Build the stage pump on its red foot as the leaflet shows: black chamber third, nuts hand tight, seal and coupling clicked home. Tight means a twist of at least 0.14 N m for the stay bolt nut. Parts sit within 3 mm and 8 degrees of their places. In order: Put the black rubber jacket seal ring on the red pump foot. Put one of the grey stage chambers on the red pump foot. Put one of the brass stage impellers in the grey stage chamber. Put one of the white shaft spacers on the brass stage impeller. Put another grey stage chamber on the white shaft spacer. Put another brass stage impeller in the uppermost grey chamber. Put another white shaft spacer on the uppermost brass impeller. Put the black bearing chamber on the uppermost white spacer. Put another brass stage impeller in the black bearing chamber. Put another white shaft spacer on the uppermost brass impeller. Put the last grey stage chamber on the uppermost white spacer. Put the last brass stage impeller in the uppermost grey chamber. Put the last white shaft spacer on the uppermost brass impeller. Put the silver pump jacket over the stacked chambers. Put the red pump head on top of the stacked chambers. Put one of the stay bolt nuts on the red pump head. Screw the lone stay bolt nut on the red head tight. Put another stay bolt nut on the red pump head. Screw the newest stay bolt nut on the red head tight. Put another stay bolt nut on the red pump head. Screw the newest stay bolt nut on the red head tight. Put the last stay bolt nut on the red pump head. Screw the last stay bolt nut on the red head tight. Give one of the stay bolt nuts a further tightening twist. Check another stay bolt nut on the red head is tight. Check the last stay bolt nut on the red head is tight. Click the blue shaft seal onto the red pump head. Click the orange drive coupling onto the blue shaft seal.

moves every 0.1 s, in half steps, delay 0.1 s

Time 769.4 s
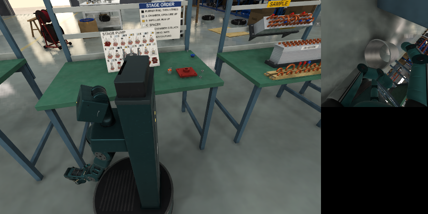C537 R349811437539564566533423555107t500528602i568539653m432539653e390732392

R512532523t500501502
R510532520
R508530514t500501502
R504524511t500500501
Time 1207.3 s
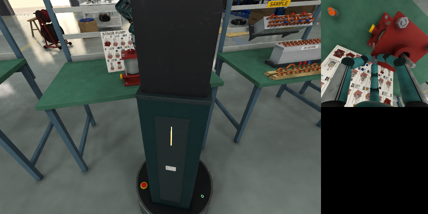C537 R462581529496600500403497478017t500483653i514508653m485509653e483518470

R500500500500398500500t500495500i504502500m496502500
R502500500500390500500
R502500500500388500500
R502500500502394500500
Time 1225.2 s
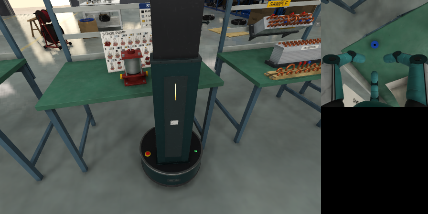C537 R574591613500600500427500431047t500468637i527516636m473516636e535531539

R500502500 B500500500
R500514500e500514500
R500530502e500532500
R500544500e500544500
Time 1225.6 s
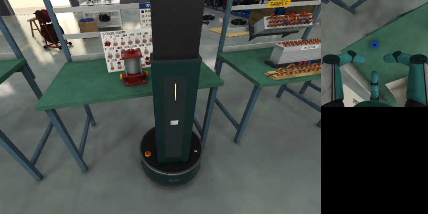C537 R574592612500600500427500431047t500468637i527516636m473516636e535531539

R500552500e500544500
R500552500e500542500
R500548500e500542500
R500542500e500542500
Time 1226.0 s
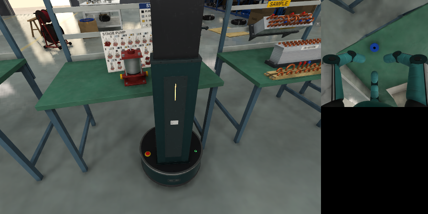C537 R574603612500600500427500431047t500468637i527516636m473516636e535541539

R500540500e500542500
R500540500e500542500
R500540500e500542500
R500540500e500542500
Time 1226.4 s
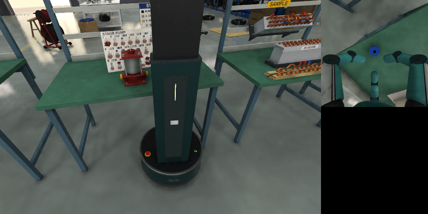C537 R574612612500600500427500431047t500468637i527516637m473516636e535549539

R500536500e500544500
R500524500e500540498
R500510500
hold
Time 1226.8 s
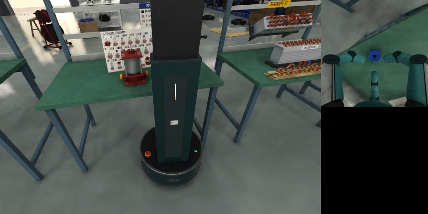C537 R574619612500600500427500431047t500468637i527516636m473516636e535558539

hold
hold
hold
R498512500
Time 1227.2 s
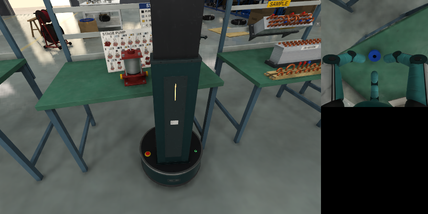C537 R574619612500600500427500431047t500468637i527516636m473516636e535559539

R496524499
R496538499
R496544501
R498538502
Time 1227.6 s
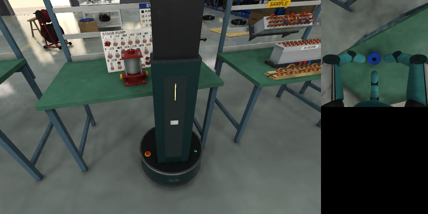C537 R573625612500600500427500431047t500468637i527516636m473516636e535559540

R500524500
R500510500
hold
hold
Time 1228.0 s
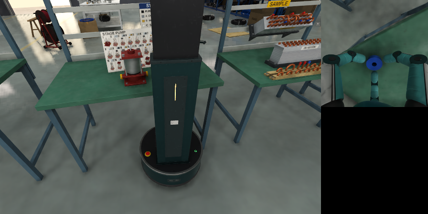C537 R573630612500600500427500431047t500468637i527516636m473516636e536558541

Rt500502500i498499500m502499500
Rt500504500i496497500m504498500
Rm504498500
Rt500505500i496497500m504498500
Rt500505500i496497500m504498500
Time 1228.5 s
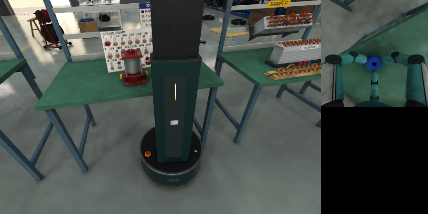C537 R573629612500600500427500431039t500472636i524514636m476514636e535558540

Ri496497500m504498500
Rt500498500i499500500m504498500
Rt500504497i493496495m507496496
R500502500t500511493i485491489m514492490
Rt500516490i479488484m519489484
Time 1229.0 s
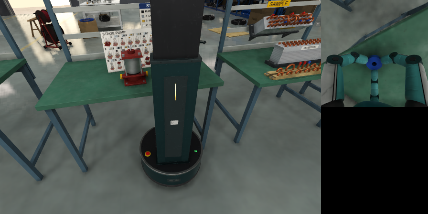C537 R573629612500600500427500431033t500474636i521512636m479512637e535558540

Rt500514491i480488485m519489485
Rm519489486
hold
hold
R500488500
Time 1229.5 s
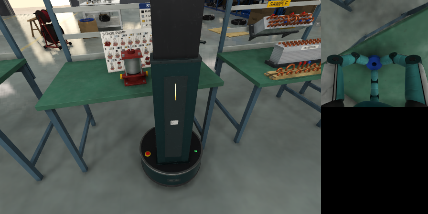C537 R573630612500600500427500431031t500476636i520512636m480512636e535558540

R500474500
R500464500
R500464500
R500478500
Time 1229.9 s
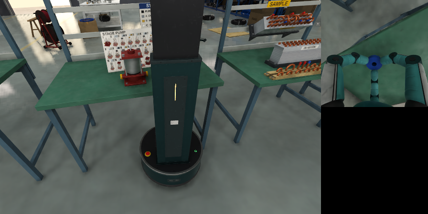C537 R573624612500600500427500431031t500476636i520512636m480512636e535559540

R500492500
hold
hold
R500496500
R500486500e500486500
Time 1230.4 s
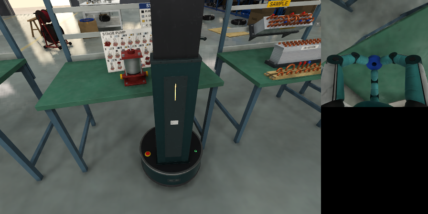C537 R573622612500600500427500431031t500476636i520512636m480512636e535559539

R500470500e500468500
R500456500e500458500
R498446498e498458498
R498448498e498458498
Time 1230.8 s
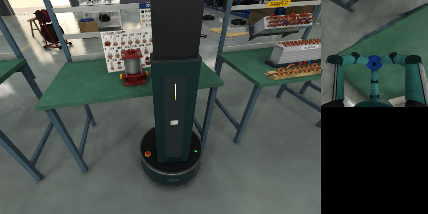C537 R573616613500600500427500431031t500476636i520512636m480512636e535554539

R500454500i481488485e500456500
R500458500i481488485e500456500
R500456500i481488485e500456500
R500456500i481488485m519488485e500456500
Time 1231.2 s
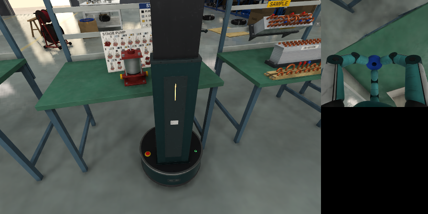C537 R573606612500600500427500431031t500476636i520512636m480512636e535545539

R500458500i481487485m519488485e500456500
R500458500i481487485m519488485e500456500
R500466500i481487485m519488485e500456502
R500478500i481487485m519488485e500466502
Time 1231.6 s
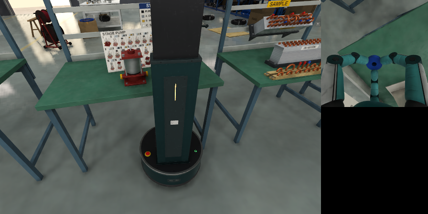C537 R573597612500600500427500431031t500476636i520512636m480512636e535535539

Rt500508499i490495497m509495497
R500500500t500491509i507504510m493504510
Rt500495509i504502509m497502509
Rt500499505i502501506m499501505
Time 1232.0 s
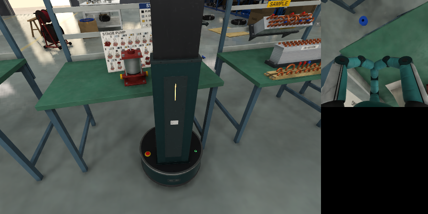C537 R573594612500600500427500431003t500488631i507504630m492504631e535531539

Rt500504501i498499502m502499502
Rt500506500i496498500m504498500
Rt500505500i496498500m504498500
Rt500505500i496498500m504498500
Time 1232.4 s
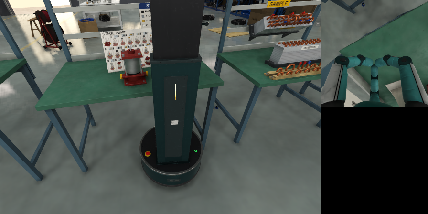C537 R573594612500600500427500431005t500488636i509505636m491505636e535531539

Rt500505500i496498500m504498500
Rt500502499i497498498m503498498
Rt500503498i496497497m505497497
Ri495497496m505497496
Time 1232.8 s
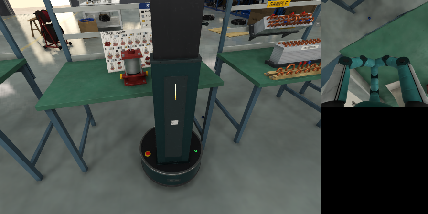C537 R573594612500600500427500431000t500492638i507504638m493504638e535531539

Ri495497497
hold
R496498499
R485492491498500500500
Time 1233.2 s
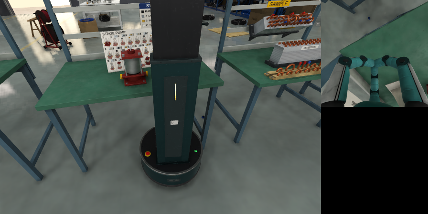C537 R573594612500600500427500431000t500492637i507504638m493504638e535531539

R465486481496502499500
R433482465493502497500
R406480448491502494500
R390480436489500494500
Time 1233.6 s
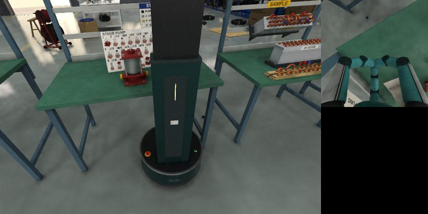C537 R566592608501600498427499432000t500492637i507504638m493504638e530535535

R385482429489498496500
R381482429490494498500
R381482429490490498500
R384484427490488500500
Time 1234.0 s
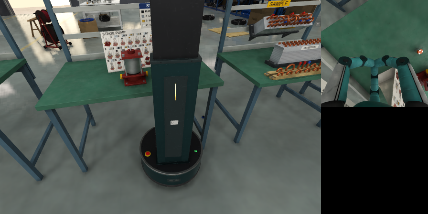C537 R542587594505600492428498431000t500492637i507504638m493504638e519543523

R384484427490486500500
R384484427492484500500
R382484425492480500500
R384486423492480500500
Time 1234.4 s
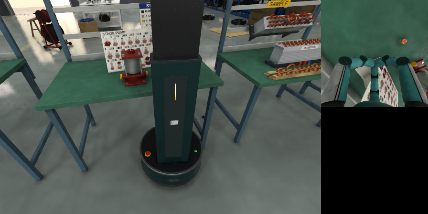C537 R517584579507599487435495424000t500492637i507504638m493504638e511546512

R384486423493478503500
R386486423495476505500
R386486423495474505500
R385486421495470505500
